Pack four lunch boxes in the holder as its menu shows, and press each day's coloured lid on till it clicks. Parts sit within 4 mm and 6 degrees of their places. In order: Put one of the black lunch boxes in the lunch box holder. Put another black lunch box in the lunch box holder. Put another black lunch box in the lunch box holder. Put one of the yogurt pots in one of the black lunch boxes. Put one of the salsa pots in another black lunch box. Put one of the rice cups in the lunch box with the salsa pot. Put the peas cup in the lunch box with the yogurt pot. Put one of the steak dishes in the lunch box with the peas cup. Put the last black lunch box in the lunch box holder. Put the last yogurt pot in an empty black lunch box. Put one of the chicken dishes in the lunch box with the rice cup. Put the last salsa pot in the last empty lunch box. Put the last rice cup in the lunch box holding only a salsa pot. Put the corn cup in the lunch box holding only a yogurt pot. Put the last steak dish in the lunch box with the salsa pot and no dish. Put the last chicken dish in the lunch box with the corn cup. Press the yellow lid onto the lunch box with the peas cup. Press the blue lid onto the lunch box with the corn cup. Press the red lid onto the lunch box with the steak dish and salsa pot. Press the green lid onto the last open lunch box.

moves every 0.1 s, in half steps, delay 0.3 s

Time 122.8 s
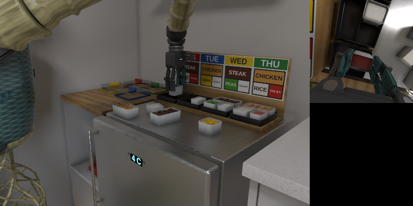C516 R524559519500600500427500432056e519449410

R500504502
R502512504
R500518502
R500524500
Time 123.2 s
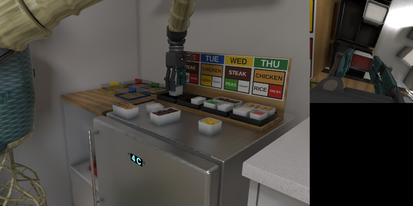C516 R524559519500600500427500432056e520449410

R500524500
R500524500
R498520502
R498516500
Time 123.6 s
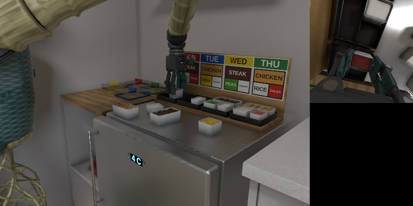C516 R524563519500600500427500432056e520450411

R500508500e504510498
hold
hold
hold
